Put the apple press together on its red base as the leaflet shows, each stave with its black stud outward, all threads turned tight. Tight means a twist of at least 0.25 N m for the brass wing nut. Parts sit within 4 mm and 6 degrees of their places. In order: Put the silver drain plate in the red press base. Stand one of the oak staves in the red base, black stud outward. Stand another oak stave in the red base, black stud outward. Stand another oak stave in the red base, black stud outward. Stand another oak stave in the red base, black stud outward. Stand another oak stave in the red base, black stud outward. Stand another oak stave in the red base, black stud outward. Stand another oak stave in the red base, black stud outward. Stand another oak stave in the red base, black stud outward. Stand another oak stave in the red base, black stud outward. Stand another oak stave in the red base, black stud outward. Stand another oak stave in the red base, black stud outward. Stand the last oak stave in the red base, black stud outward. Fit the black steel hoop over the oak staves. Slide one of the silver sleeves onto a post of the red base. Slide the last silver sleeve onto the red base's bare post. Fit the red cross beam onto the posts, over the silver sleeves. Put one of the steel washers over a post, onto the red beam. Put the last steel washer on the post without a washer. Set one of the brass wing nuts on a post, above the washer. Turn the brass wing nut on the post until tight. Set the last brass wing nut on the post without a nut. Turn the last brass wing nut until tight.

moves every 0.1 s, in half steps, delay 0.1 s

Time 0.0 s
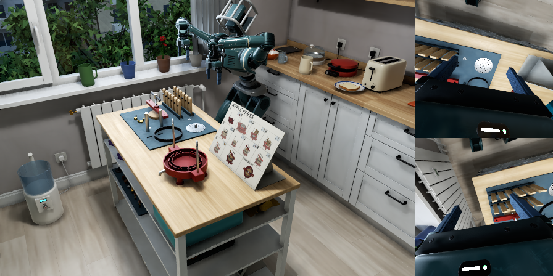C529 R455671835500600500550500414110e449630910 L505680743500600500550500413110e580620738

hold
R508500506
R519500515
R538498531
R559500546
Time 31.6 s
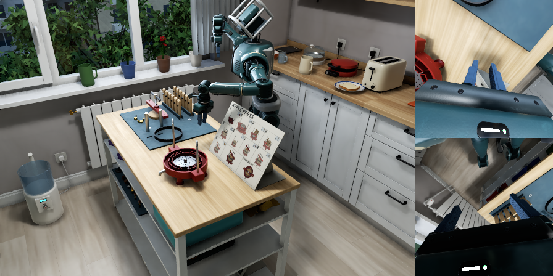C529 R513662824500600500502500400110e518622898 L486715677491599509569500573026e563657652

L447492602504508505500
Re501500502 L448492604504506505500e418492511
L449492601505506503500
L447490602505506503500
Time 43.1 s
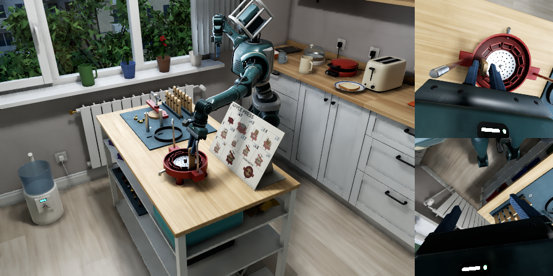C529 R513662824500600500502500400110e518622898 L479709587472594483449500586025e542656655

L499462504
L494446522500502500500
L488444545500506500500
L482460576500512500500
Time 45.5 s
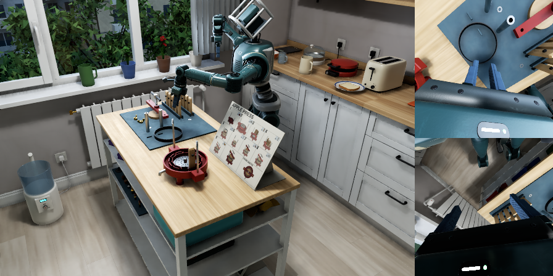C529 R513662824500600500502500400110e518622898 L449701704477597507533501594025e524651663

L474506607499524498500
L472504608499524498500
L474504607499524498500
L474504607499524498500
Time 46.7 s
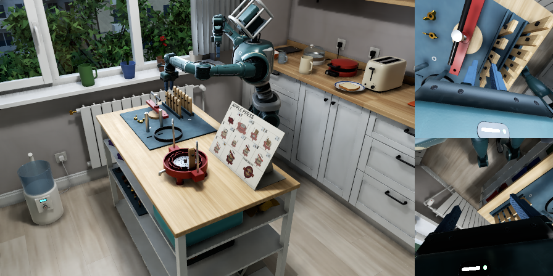C529 R513662824500600500502500400110e518623898 L431704772488598514577500564028e488652713

L475512603499524498500
L478524583500516500500
L483538559501508502500
L490538530501504502500
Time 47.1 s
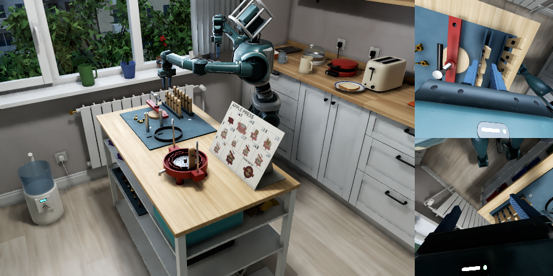C529 R513663824500600500502500400110e518623898 L426708792491599514585500552028e486655735

L494530510
L498516501
hold
hold
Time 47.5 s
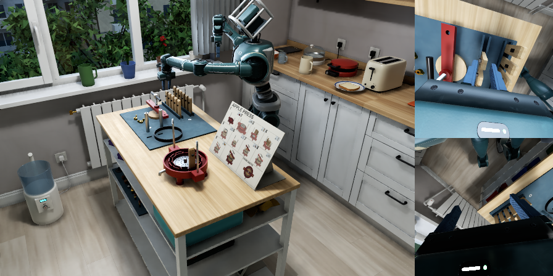C529 R513662824500600500502500400110e518623898 L425714795491599515586500551028e486657737

L500508500
L502520499
L502532499
L500538500
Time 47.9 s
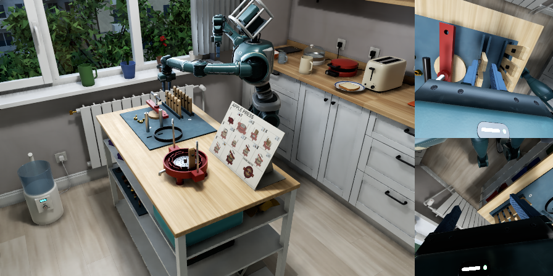C529 R513662824500600500502500400110e518623898 L425717794491598515586500551028e486659737

L500532500
L500522500
L500512500
hold
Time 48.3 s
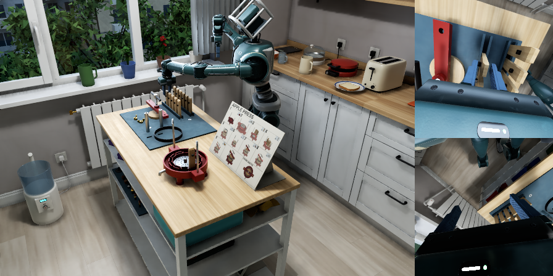C529 R513662824500600500502500400110e518623898 L425723794491599515586500551028e486662737

hold
L500498500500500500472
hold
hold
hold
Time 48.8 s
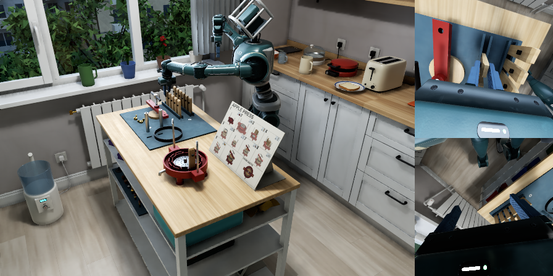C529 R513662824500600500502500400110e518623898 L425722795491598515586500551012e486662737

hold
hold
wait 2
L500482500
L500460500
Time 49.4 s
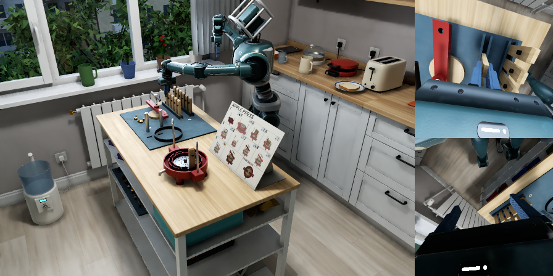C529 R513663824500600500502500400110e518623898 L425721794491599515586500551011e486661737

L500428500
L500404500
L499392498
L501390498
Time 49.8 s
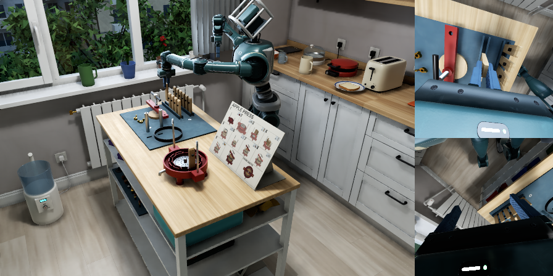C529 R513662824500600500502500400110e518623898 L425703794491598515586500552011e486652736

L502394493
L505402480498498501500
L515426448498490501500
L524452416500482500500
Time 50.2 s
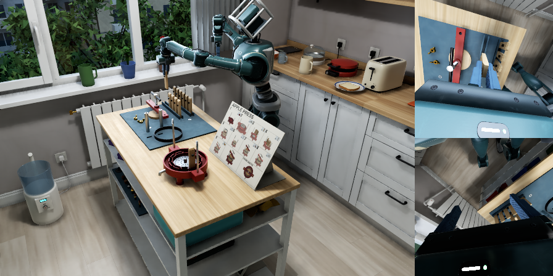C529 R513663824500600500502500400110e518623898 L427682790490599514584501554011e487641732

L529478396502474499500e512480378
L532496391499468498500
L532506391499466498500
L532510391499466498500
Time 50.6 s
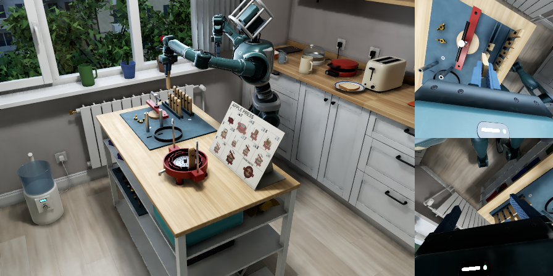C529 R513662824500600500502500400110e518623898 L433680768487598512571501571011e491639708

L531510389499466498500
L531510389499466498500
L531510389500466500500
L532508391500466500500
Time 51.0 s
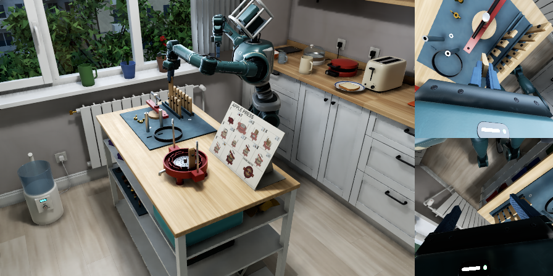C529 R513663824500600500502500400110e518623898 L440682744484598509551500586011e501640687

L532508391499466498500
L530508392499466498500
L530510392500468500500
L532508393500468500500
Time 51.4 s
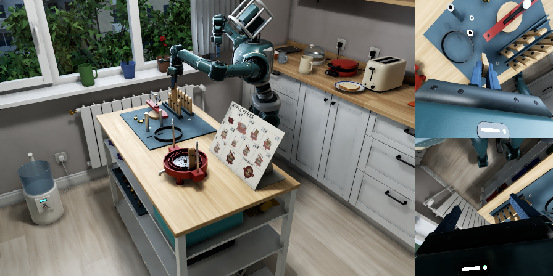C529 R513663824500600500502500400110e518623898 L447683721483598505528500596011e513643672

L532508393499466498500e567508448
L530508392499466498500
L530506392498466501500
L532508391498466501500
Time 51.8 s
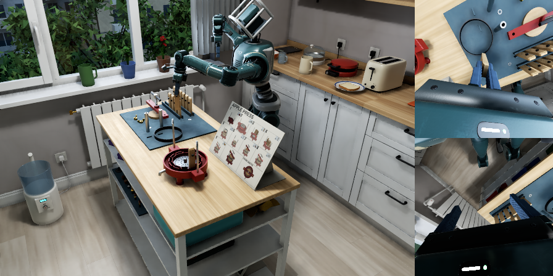C529 R513662824500600500502500400110e518622898 L454685698483598501504500600011e527646662

L532506393500466500500
L530508392500466500500
L530508392500468500500
L532508391500468500500
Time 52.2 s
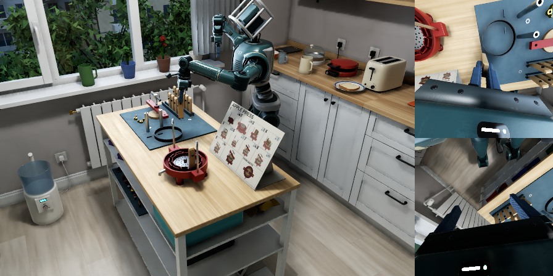C529 R513663824500600500502500400110e518622898 L461687675483598497479500598011e540650656

L532506393500466500500
L532506391498466499500
L532508391498466499500
L532508391498466501500
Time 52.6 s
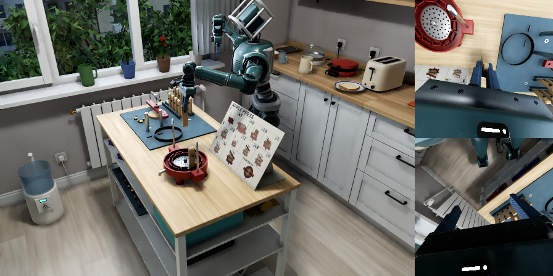C529 R513662824500600500502500400110e518622898 L468689652485599492456500590011e549653654

L532508391500466500500
L530506392500466500500
L531506394498468501500
L532508393498468501500
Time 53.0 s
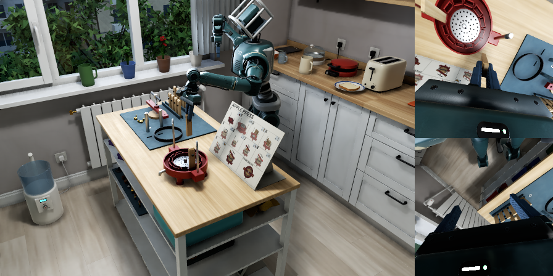C529 R513662824500600500502500400110e518622898 L475690629487599489435500576011e553654653

L532508391500466500500
L532508391500466500500
L531510394498466501500e474490505
L528518399498470501500e467488509
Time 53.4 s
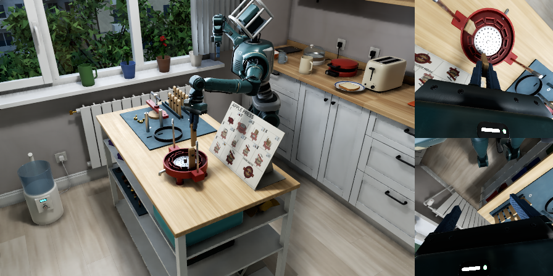C529 R513662824500600500502500400110e518622898 L483692606491599487418500557011e550653653

L520534422498480501500e469496509
L513548451498490501500e478504504
L506546476
L500532494
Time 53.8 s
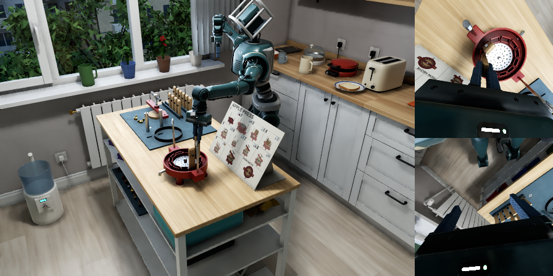C529 R513662824500600500502500400110e518622898 L487701594492599485413500549011e545653654

L498516501
hold
hold
hold
L501506502
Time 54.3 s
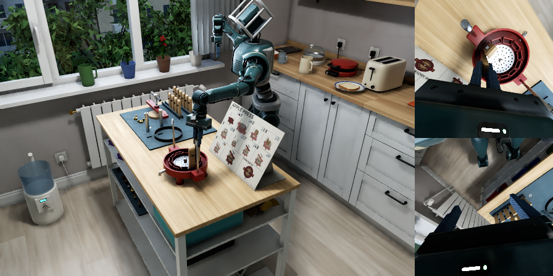C529 R513662824500600500502500400110e518622898 L486703594492598485413500549011e545654654

L499512502
L500516500498500499500
L498518501
L500522500500500500500
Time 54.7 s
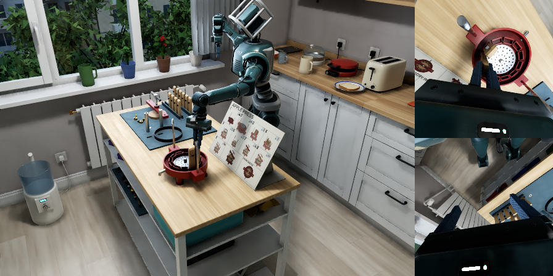C529 R513662824500600500502500400110e518622898 L486706594492598484413501549011e545654654

L502526499
L500522500
L500516500
hold
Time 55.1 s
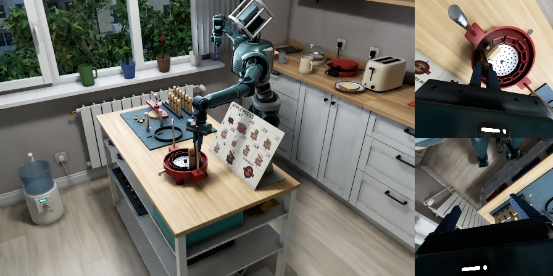C529 R513662824500600500502500400110e518622898 L486710594492598484413501549011e546655654

L500502500
hold
hold
L500500500500500500514
hold
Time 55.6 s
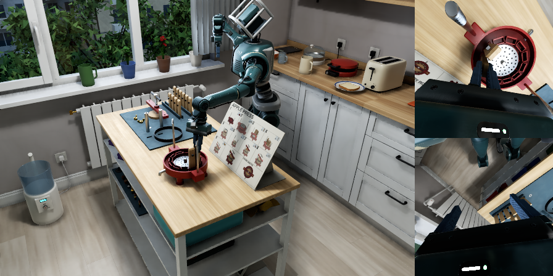C529 R513662824500600500502500400110e518622898 L486711594492598484413501549014e546656654

hold
hold
hold
hold
L499480498
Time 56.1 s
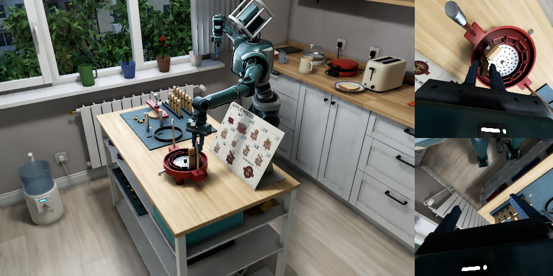C529 R513662824500600500502500400110e518622898 L486711594492598484413501549025e546656654

L500460500
L498444509
L498444521500504500500
L490462553500514500500
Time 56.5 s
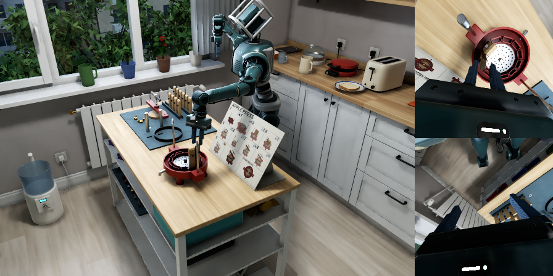C529 R513662824500600500502500400110e518622898 L486701596492598484413500550025e547654654

L485484587501526498500
L481498609503532497500
L480504616503534497500
L478506616503534497500
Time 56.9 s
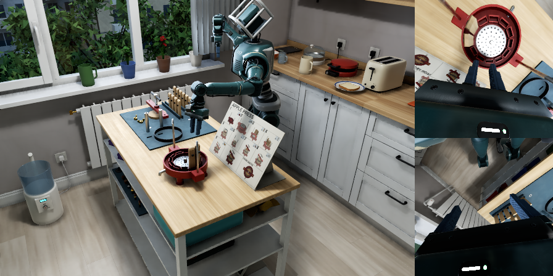C529 R513662824500600500502500400110e518622898 L482699617490599487426501567025e556655652

L478506616504534499500
L478506616504536499500
L481506617503536497500
L480506616503536495500
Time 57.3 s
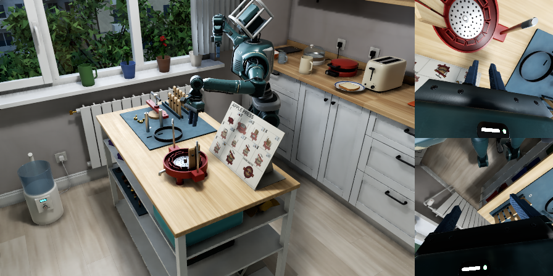C529 R513662824500600500502500400110e518622898 L477700641488599491445501584025e557655652

L478508616503536497500
L478506616503536497500
Re500502500 L480506616503534497500e462490506
L480506616503534495500
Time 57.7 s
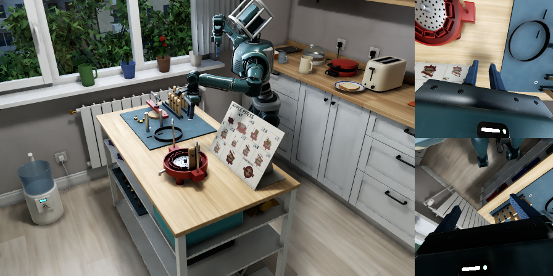C529 R513663824500600500502500400110e518622898 L473701666489599495469501595025e551654653

L480502614503534497500
L482506613503534497500
L480506614501534498500
L480504614501534496500
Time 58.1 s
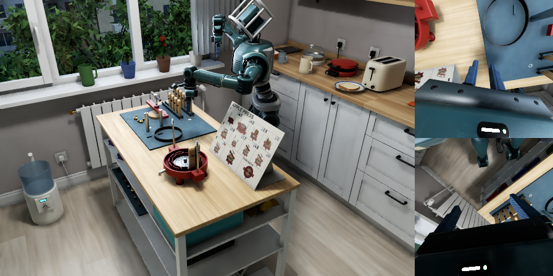C529 R513662824500600500502500400110e518623898 L468702690491600499493501600025e539652656

L482504613501536496500e426486531
L481504611501536498500e425482537
L481504611501534498500
L481504611499534498500
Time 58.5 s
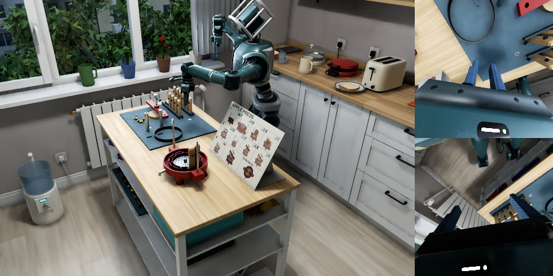C529 R513663824500600500502500400110e518623898 L464702714493600501519500598025e523649664

L480504614499534498500
L479504612501534498500
L479504612501534498500
L481504611499534498500e432490577
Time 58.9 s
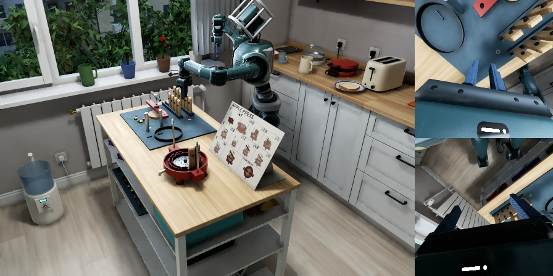C529 R513662824500600500502500400110e518623898 L459703738496600502543500590025e507649677

L479504612499534498500
L479504612499534498500
L481504611499534498500
L481504611498534499500
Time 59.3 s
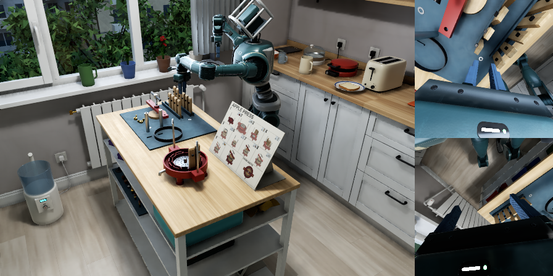C529 R513662824500600500502500400110e518623898 L455704762498600502565500576025e494648697

L480504614498536499500
L479506612499536498500
L480510607500532500500
L484524590500524500500
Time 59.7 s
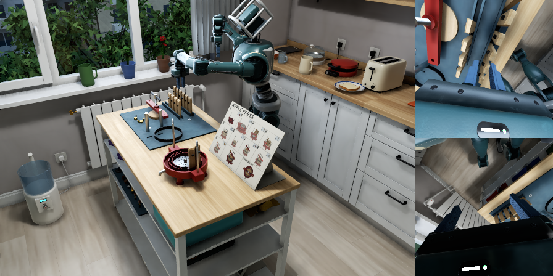C529 R513662824500600500502500400110e518623898 L450706786500600500582500557025e487649720

L487538566500514500500
L491540534500506500500
L495530512501502502500
L498516501
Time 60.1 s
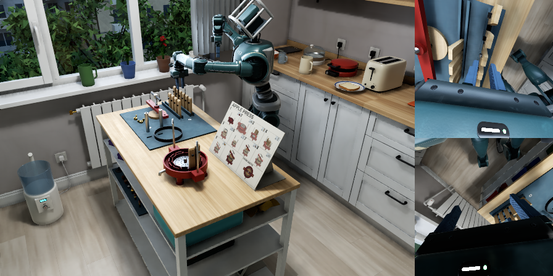C529 R513662824500600500502500400110e518623898 L449713795501600500586500551025e486653730

hold
hold
hold
L500510500
L502520499
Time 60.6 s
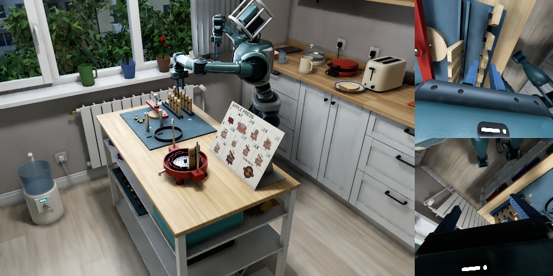C529 R513662824500600500502500400110e518623898 L449714795500600500586500552025e486654730

L502530499
L500536500
L500532500
L500522500
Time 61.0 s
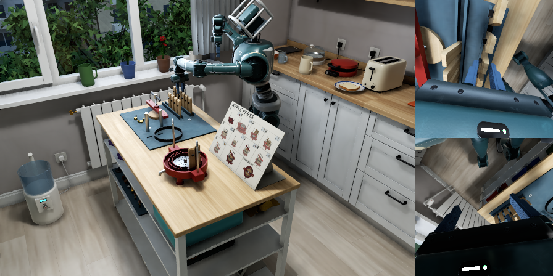C529 R513662824500600500502500400110e518623898 L449721795500600500586500552025e486658730

L500510500
hold
hold
L500500500500500500475
hold
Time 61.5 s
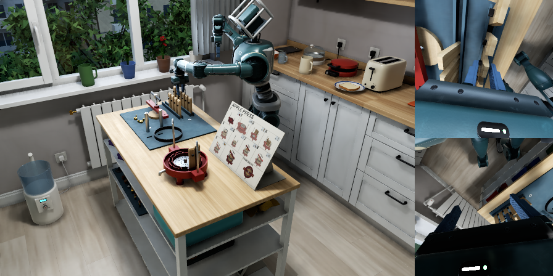C529 R513662824500600500502500400110e518623898 L449723795500600500586500552025e486658730

hold
hold
hold
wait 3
L500482500
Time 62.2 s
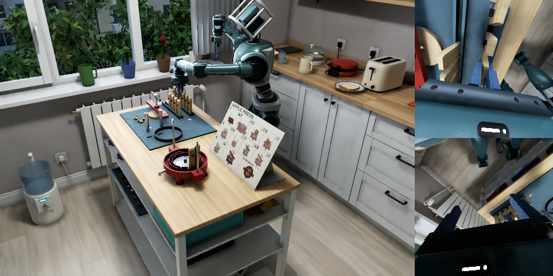C529 R513662824500600500502500400110e518623898 L449723795500600500586500552011e486658730

L500460500
L500428500
L500404500
L498390501
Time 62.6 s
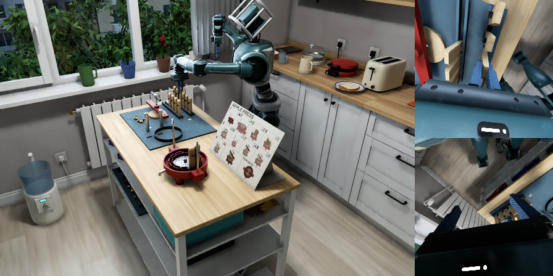C529 R513663824500600500502500400110e518623898 L449712795500600500586500552011e486651730

L499390498
L502394491498500501500
L504402478498498501500
L510426447500488500500
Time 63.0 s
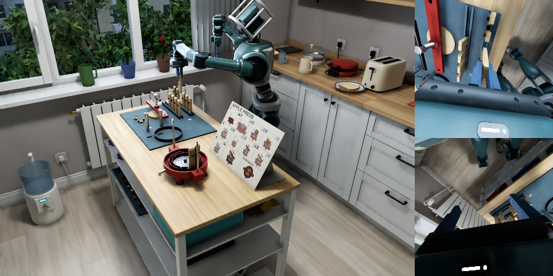C529 R513663824500600500502500400110e518623898 L449689793499600500586501552011e488640729

L516452417500476500500
L521480397499466498500e518482401
L522496392499460498500
L523506390499456498500
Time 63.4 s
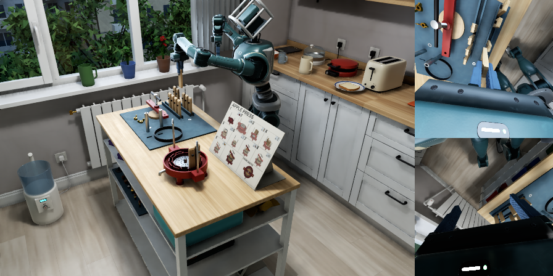C529 R513662824500600500502500400110e518623898 L453680776499600500574500567011e491636709

L523508390500454500500
L523510390500454500500
L521510390499454498500
L521510390499454498500
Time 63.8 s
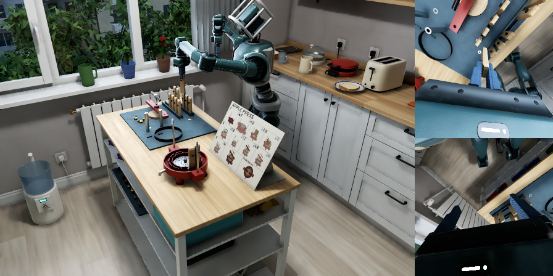C529 R513662824500600500502500400110e518623898 L458681753499600501548500587011e500638689

L521510390498456499500
L522508392498456501500
L522508392500456500500
L523508390500454500500e570512437
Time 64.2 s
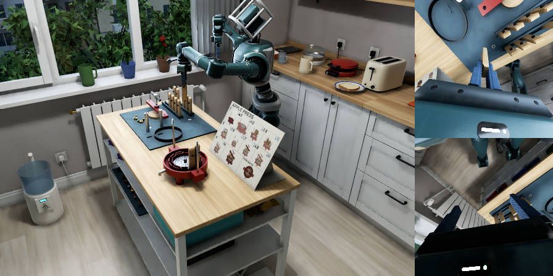C529 R513663824500600500502500400110e518623898 L462683729499600500517500599011e513641672

L523508390499454498500e570510445
L522508392499456498500
L522510392500456500500
L520508393498456501500
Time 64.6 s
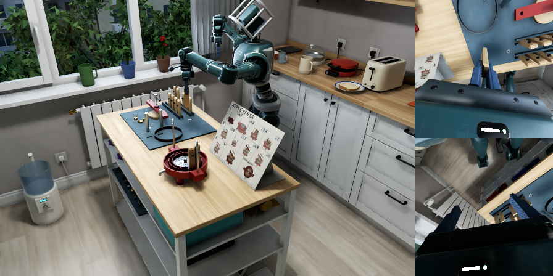C529 R513663824500600500502500400110e518623898 L467685706500600500484500599011e529645661

L522508392498456501500
L522508392498456501500
L522508392500456500500
L521508390500456500500
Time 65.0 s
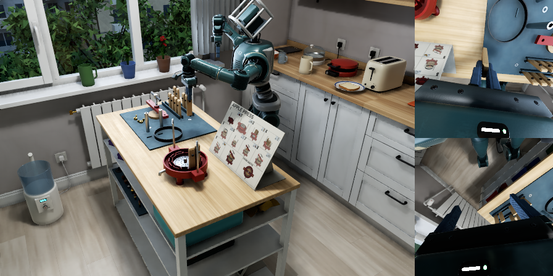C529 R513662824500600500502500400110e518623898 L472687683500600500453500588011e542649656

L521508390500456500500
L521508390498454501500
L520506393498454501500
L520506393500456500500
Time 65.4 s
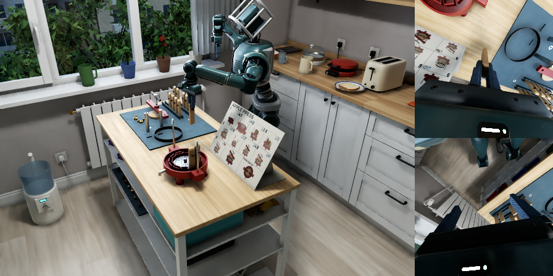C529 R513662824500600500502500400110e518623898 L477689659500600500426500567011e550653653

L522508392500456500500
L523510390498456501500
L521508390498456501500
L519506391498456501500
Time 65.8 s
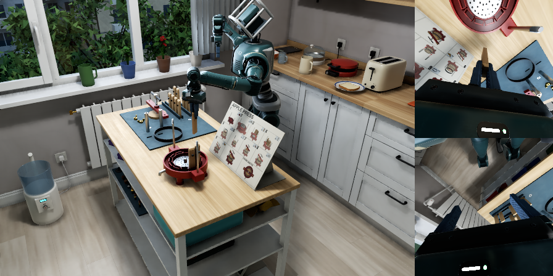C529 R513662824500600500502500400110e518623898 L482691636500600500408500540011e553654653

L519508391498456501500
L520512393498456501500e471484506
L517520398500458500500
L511534422498472501500
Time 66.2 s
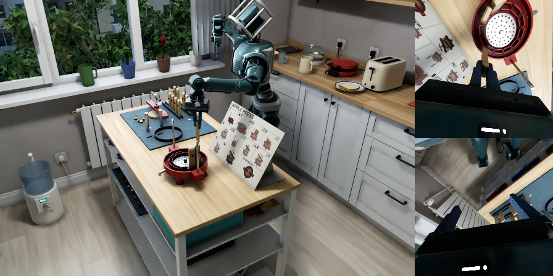C529 R513662824500600500502500400110e518622898 L487693613500600501400500508011e547651654

L507550450498488499500
L502544477
L500532492
L500516500
